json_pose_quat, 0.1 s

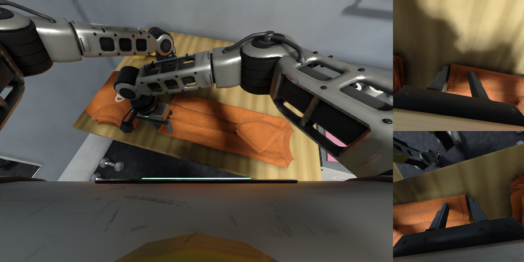R 336 122 875, -5 -15 -99, 29 94 -16, 47. L 497 73 875, -4 -15 -99, -28 -95 16, 49. Base. Head 0 64. Camera 102 0 1326, 44 0 -90, 0 -100 0
{"right": {"position": [0.336, 0.122, 0.875], "rotation": [0.013, -0.148, -0.986, 0.080], "gripper": 0.047}, "left": {"position": [0.497, 0.073, 0.875], "rotation": [0.078, 0.986, -0.144, -0.011], "gripper": 0.049}, "base": [0.000, 0.000, 0.000], "head": [-0.001, 1.118]}

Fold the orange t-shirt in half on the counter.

{"right": {"position": [0.336, 0.122, 0.869]}, "left": {"position": [0.497, 0.074, 0.869], "rotation": [0.079, 0.986, -0.144, -0.010]}}
